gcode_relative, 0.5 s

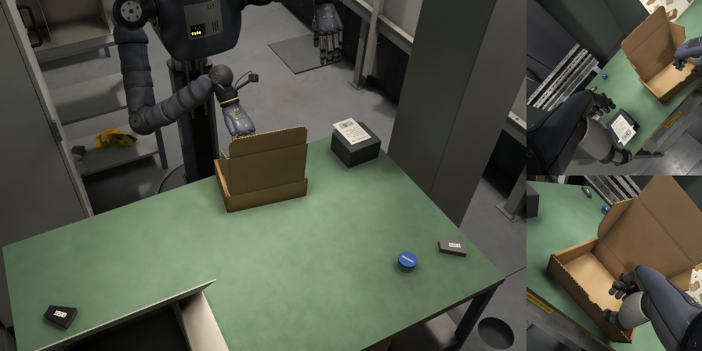R 511 -35 113, 5 -2 -100, 99 11 5, 26, tips 15 27 125, 21 67 126, 4 67 125, -12 68 121, -27 70 109. L 439 253 326, 0 0 -100, -97 26 0, 79, tips 15 0 124, 21 -93 125, 4 -94 125, -13 -94 121, -28 -95 107. Base. Camera 1567 -478 1150, -63 30 -71, 43 90 0

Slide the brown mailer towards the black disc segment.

T1 G91 G1 X-1.5 Y1.8 Z-45.5 A1.4 B0.7 C-7.4 S25.8
T2 G91 G1 X0.0 Y0.0 Z0.0 A0.0 B0.0 C0.0 S78.9
